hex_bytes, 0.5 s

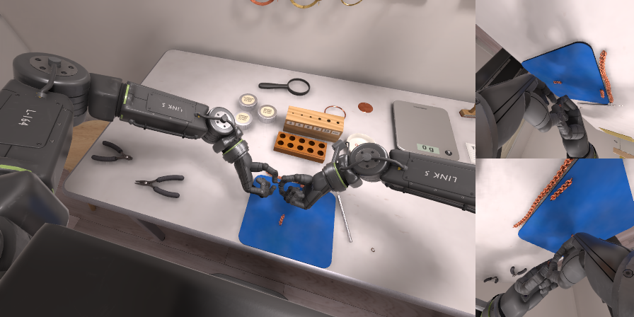R 94 503 246, -98 8 18, 0 91 -42, 0, tips 15 34 91, 16 43 91, 6 38 54, -9 36 48, -18 35 44. L 95 501 248, 96 12 -25, 26 -70 67, 0, tips 14 -32 90, 15 -49 92, 5 -37 62, -8 -34 55, -18 -33 49. Camera 1324, 0 84 54, 100 0 0

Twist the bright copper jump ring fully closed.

800800800800800800FFF7F98137F680280E80A8008008008017FF8118097FF80C800800800800800800FC0800800800800800800800800800800800800800800800
